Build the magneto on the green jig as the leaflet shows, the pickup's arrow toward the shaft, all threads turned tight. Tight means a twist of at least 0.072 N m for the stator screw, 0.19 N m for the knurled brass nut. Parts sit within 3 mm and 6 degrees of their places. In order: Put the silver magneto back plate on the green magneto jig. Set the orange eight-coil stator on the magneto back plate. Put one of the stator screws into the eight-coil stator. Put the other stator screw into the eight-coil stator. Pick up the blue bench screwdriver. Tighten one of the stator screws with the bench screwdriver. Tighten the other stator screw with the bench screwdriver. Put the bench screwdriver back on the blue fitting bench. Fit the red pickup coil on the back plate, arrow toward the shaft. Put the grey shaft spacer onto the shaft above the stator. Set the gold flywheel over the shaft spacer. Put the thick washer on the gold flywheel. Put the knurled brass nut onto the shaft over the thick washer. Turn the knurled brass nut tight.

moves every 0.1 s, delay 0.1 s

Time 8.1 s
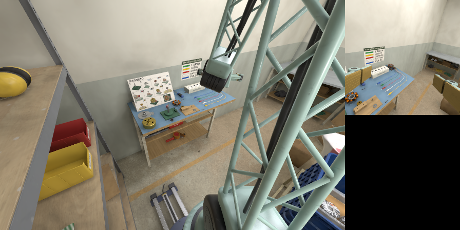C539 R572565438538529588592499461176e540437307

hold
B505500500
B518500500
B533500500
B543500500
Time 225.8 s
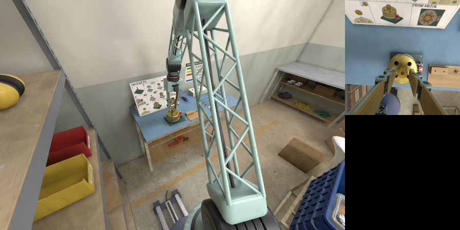C539 R501644461500600499588501547041e518477378

R500500500500467500500
R500500500500460500500
R500500500500459501500
R500500500500459501500
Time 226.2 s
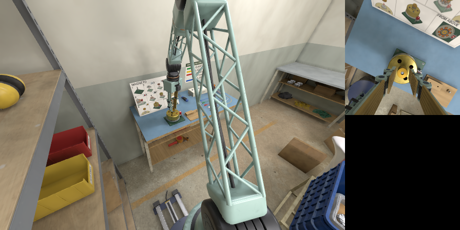C539 R501644461500600499549501587041e518477378

R500500500500459501500
R500500499500459500500
R500500500500459500500
R500500500500459501500
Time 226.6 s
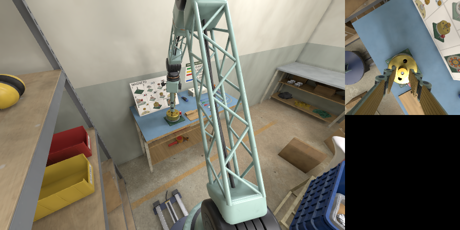C539 R501644460500600499490501600041e518477378

R500500500500459501500
R500500500500459500500
R500500500501459500500
R500500500500459501500
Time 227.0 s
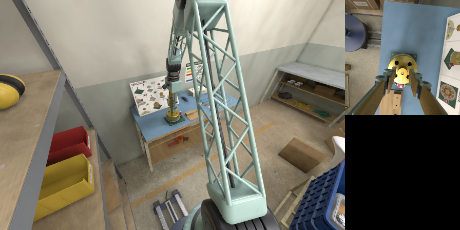C539 R501644460500600499435501576041e518477378

R500500500500459501500
R500500501500459500500
R500500500500459500500
R500500500500459501500
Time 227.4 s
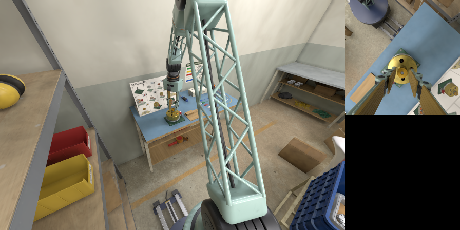C539 R501644460500600499404500526041e518477378

R500500500500459501500
R500500500500459500500
R500500500501459500500
R500500500500459501500
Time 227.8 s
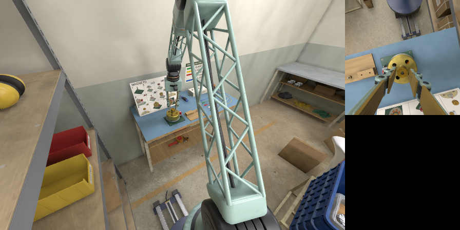C539 R501644460500600499403500474041e518477378

R500500499500459501500
R500500500500459500500
R500500500500459500500
R500499500500459500500
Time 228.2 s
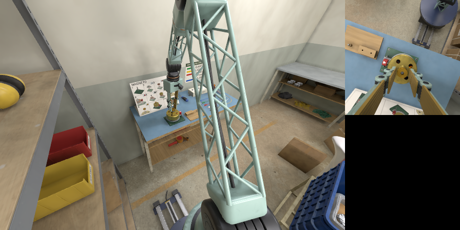C539 R501644460500600499435499424041e518477378

R500500500500459501500
R500500500500459501500
R501500500501459501500
R500501500501459501500
